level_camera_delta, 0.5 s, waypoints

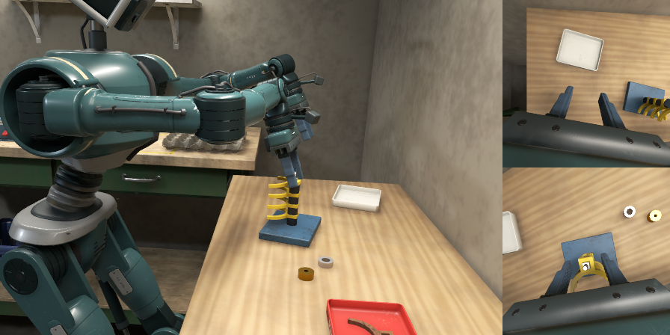R 118 304 1021, 31 95 -9, -30 1 -95, 54. L 174 246 1277, 41 90 -13, -29 0 -96, 48. Base. Camera 441, 1 27 96, 100 -4 0

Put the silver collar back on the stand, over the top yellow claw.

R505463483 L500500500500500500500 B499500500
